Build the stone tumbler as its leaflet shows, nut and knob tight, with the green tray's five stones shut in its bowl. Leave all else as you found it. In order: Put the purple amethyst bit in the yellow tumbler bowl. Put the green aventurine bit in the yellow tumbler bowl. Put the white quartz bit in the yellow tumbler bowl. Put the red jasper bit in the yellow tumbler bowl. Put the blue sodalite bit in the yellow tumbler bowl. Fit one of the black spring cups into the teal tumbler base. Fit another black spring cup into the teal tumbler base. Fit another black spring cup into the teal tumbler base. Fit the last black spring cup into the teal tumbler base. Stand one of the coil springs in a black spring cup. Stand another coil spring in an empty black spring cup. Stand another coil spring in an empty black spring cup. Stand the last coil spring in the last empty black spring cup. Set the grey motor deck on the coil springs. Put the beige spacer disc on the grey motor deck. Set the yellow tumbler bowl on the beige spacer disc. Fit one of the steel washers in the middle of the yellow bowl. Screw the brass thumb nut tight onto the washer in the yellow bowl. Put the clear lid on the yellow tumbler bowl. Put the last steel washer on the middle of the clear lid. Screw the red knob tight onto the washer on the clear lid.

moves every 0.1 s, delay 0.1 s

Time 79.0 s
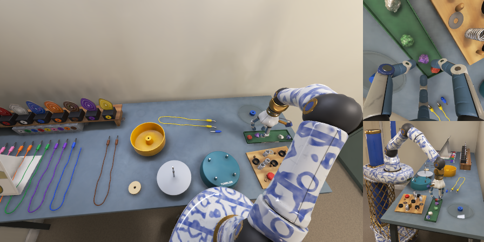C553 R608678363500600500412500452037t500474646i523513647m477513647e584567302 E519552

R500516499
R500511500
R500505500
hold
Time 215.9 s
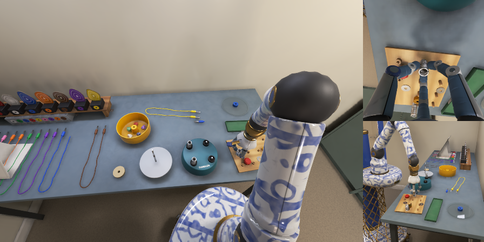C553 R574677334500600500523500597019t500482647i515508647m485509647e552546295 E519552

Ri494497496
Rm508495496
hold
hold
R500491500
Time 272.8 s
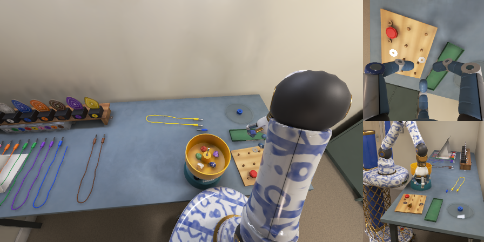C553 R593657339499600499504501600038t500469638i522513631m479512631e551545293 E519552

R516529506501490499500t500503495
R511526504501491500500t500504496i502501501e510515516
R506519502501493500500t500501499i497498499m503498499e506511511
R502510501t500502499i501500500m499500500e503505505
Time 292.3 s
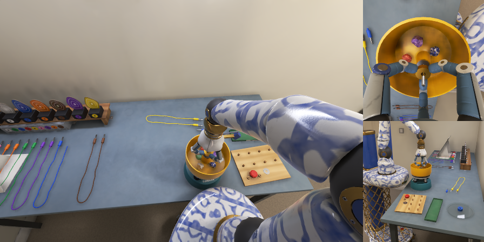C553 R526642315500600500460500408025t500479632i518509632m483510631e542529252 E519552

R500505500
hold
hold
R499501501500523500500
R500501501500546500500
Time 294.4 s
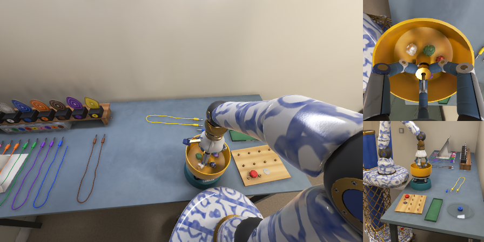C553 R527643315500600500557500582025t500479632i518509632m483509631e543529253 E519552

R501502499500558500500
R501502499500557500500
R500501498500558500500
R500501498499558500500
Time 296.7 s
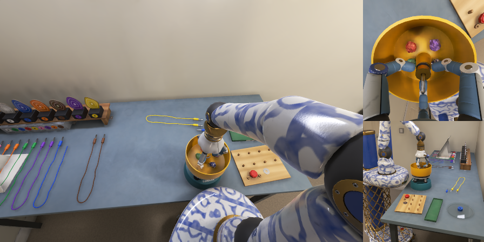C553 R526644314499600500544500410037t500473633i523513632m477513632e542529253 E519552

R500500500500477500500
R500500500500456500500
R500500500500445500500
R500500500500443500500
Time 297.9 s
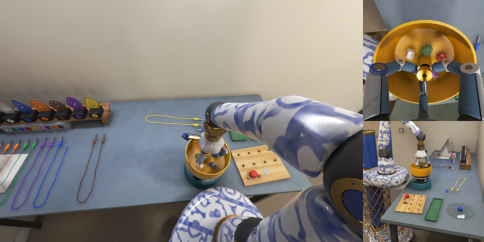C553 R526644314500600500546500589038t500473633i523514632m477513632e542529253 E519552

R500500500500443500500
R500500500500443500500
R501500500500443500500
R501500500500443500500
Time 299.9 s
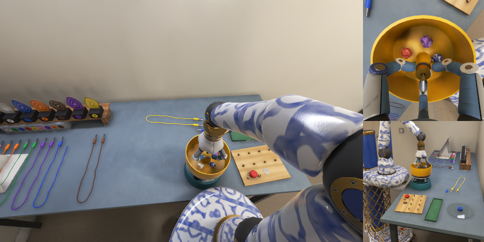C553 R526644314500600500503500400038t500473633i523514632m477513632e542529253 E519552

R501498501
R501496501t500503500i498499500m502499500
Rt500505500i496498500m504498500
Rt500505500
Rt500504500i496498500m504498500
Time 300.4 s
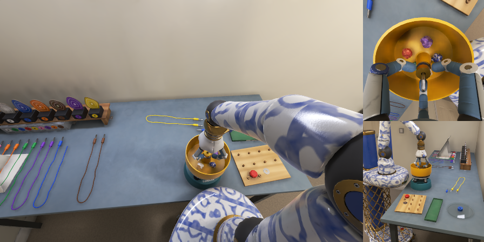C553 R526643315500600500503500400032t500477633i521512632m479512632e542529253 E519552

Rt500498500i496497500m504498500
Ri496497500m504498500
Rt500500499i499499499m501500499
Rt500504498i496498497m504498497
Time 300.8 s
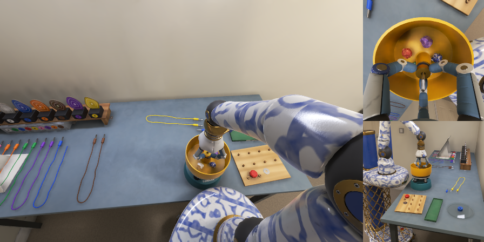C553 R526643315500600500503500400028t500476632i518510633m482510633e542529253 E519552

Rt500507497i493496495m507496495
Rt500507497i491495495m509495495
Ri492495495
R501500500
R501501500500503500500
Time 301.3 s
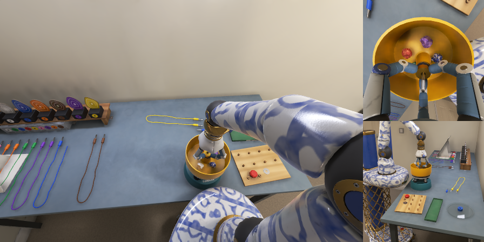C553 R526643315500600500503500400025t500479632i517510632m482510632e543529253 E519552

R500501500500523500500
R500500500500544500500
R500500500500554500500
R501500500500556500500
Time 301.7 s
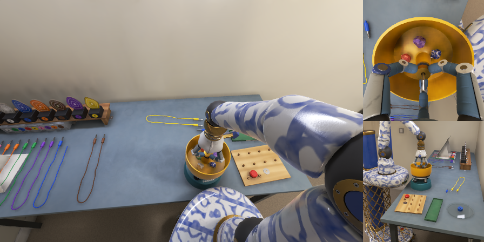C553 R526643315500600500452500412025t500479632i518509632m483510632e543529253 E519552

R501500500500557500500
R501500500500557500500
R501500500500558500500
R501500500499558500500
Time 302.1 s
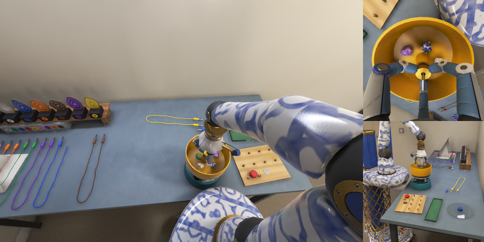C553 R526643315500600500403500476025t500479631i518509632m483510632e543529253 E519552

R501500500499558500500i492497496
R501501499500558500500
R501500499500558500500
R500500499500557500500
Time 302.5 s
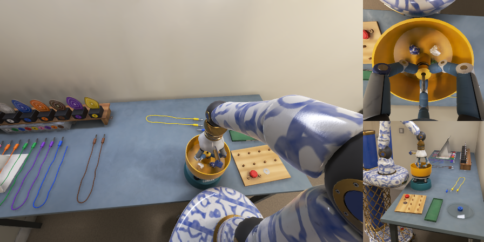C553 R526643315500600500418500557025t500479631i518510632m483511632e543529253 E519552

R500501499500557500500
R500500499500556500500
R500500499499557500500
R500501499500557500500
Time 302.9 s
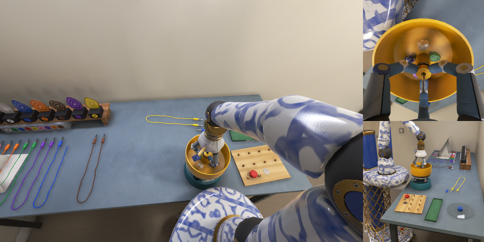C553 R526643315500600500487500599025t500479631i518510632m483511632e542529253 E519552

R500501499500557500500
R500500499500558500500
R500500500500557500500t500504498i491497495
R500500500500558500500
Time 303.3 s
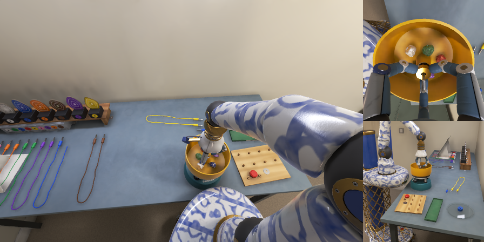C553 R526643315500600500565500576025t500479631i518510632m483511632e542529253 E519552

R500501500500558500500
R500501500500557500500
R500500500500557500500
R500500500500557500500
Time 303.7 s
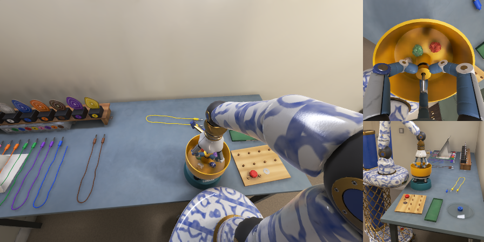C553 R526643315500600500600500502025t500479631i518510631m483510632e542529253 E519552

R500500500500557500500
R500500500500557500500
R500500500500557500500
R500500500500553499500t500503498i493498497m505496497
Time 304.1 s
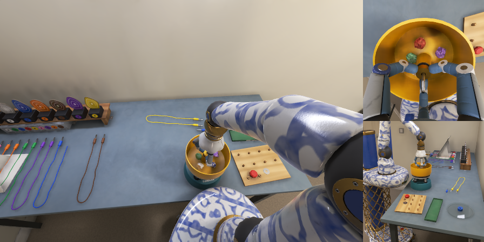C553 R526643315499600500569500428025t500479631i518510631m483510632e543529253 E519552

R500500500500534499500t500501499i498499499m502499499
R500500500500512500500t500499500i501500500m500501500
Rt500499500i501501500m499501500
Rt500498500i501501500m498501500
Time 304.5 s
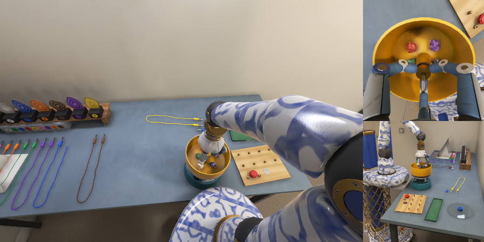C553 R526643315500600500544500410028t500478632i519510632m482511632e542529253 E519552

R500501500500500500500t500498500i502502500m498501500
Rt500496500i503502500m496502500
R500500500t500497500
Ri502501500
Rt500499501
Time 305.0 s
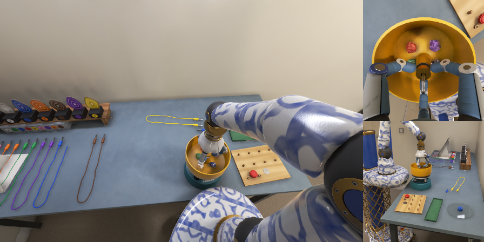C553 R526644315500600500544500410035t500474631i522513632m478513632e542529253 E519552

Ri501501501m499500501
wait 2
R500500500500477500500
R500500500500454500500i501500500
R500500500500443500500
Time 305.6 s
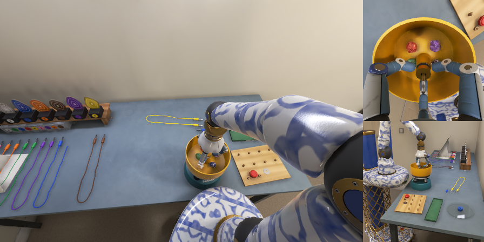C553 R526644315500600500562500422037t500473633i523513633m477513633e542529253 E519552

R500500500500442500500
R500500500500443500500
R501499500500444500500
R501499500500443500500
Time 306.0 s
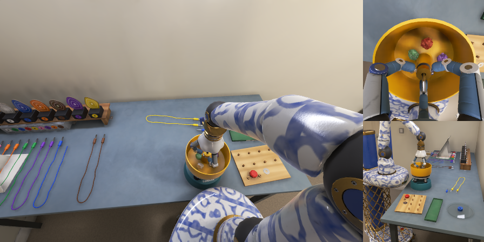C553 R526644315500600500600500494038t500473633i524513633m477513633e542529253 E519552

R500500500500443501500
R500500500500443501500
R500500500500443500500
R500500500500443500500
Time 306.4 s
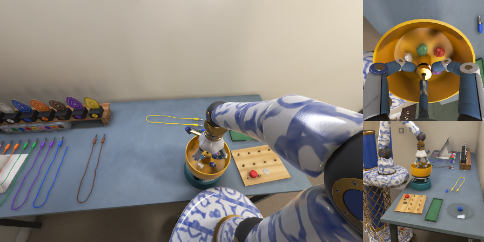C553 R526644315499600500571500570038t500473633i524513633m477513633e542529253 E519552

R500500500500442500500
R500500500500443500500
R500500500500443500500
R500500500500443500500
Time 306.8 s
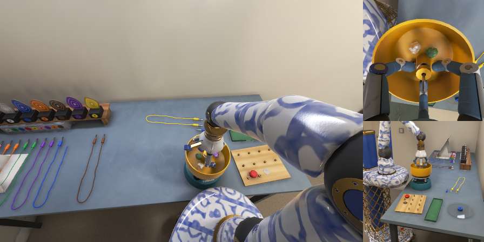C553 R526644315500600500496500600038t500473633i524513633m477513633e542529253 E519552

R500499500500442500500
R500499500500443500500
R500500500500443500500
R500500500500443500500
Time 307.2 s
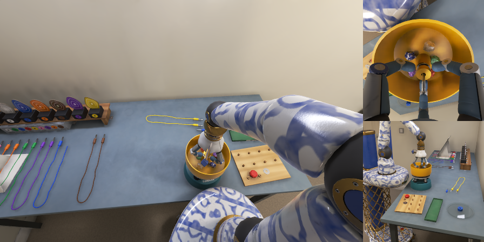C553 R526643315500600500422500563038t500473633i524513633m477513633e542529253 E519552

R500500500500443500500
R500500500500443500500
R500500500500443500500
R500500500500443500500
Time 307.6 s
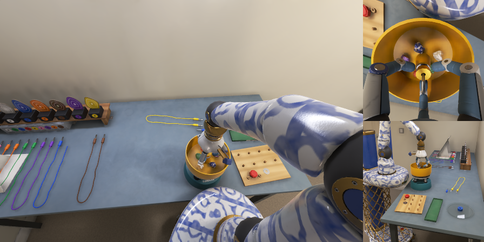C553 R526644315500600500401500485038t500473633i524513633m477513633e542529253 E519552

R500500500500443500500
R501500500500443500500
R501499500500442500500
R500499500500443501500
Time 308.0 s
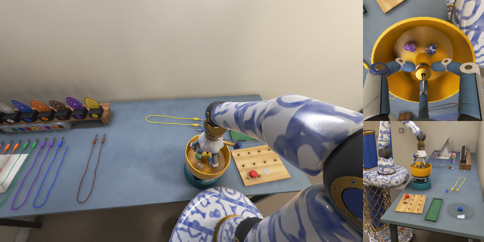C553 R526644315500600500445500416038t500473633i524513633m477513633e543529253 E519552

R500500500500447501500
R500500500500466500500
R500500500501487500500
hold
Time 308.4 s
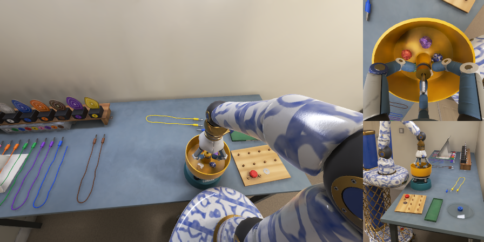C553 R526644315500600500503500400038t500473633i524513633m477513633e543529253 E519552

R500500499500500500500
hold
R500500500
hold
R501499500
R501498500t500503500i497499500m503498500
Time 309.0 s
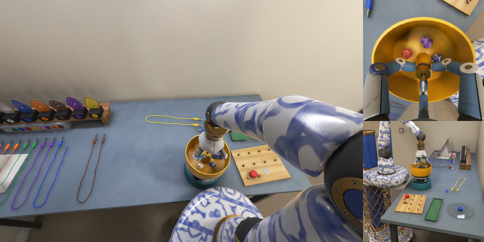C553 R526644315500600500504500400038t500473633i524513633m477513633e543529253 E519552

Rt500505500i495498500m505497500
hold
Rt500504500i495497500m505497500
Rt500498500i495497500m500500499
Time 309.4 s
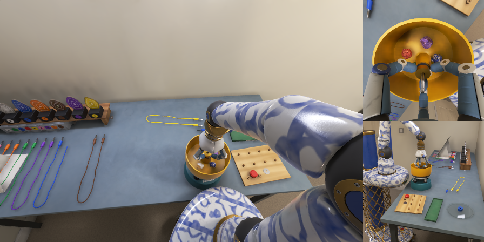C553 R526643315500600500504500400029t500477633i519512633m481511633e543529253 E519552

Rm500500499
Rt500500499i498499498m503498498
Rt500504498i495497496m507496497
Rt500507497i493495494m510494495
Ri493496495
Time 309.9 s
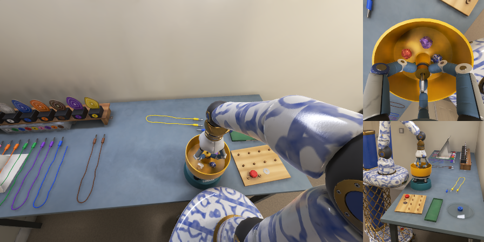C553 R526643314500600500504500400026t500477632i517510632m482511633e543529253 E519552

Rt500504498i494497496m507496496
R500500501
R500500501500504500500i495497497
R500500501500523500500
R500501500500544500500i494496496m507494495
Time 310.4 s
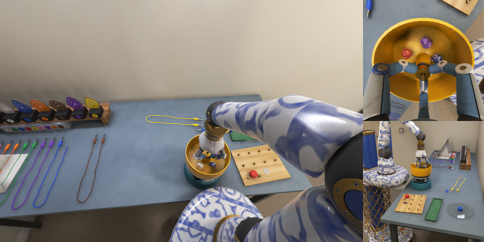C553 R526643315500600500498500400025t500478632i517510632m483511632e543529253 E519552

R500501500500555500500t500504498i492496495m508493495
R501500501500558500500t500505498i491496495m508493495
R501500501499558500500
R501500501499558500500
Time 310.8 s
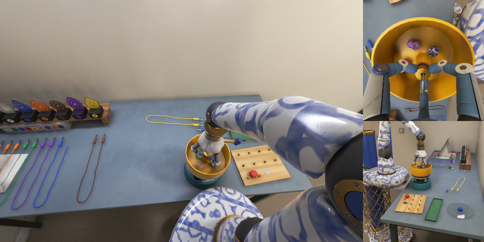C553 R526643315500600500428500431025t500479631i517509632m483511632e543529253 E519552

R501500500499558500500
R501500500500558500500
R501500500500558500500
R501500500500559500500
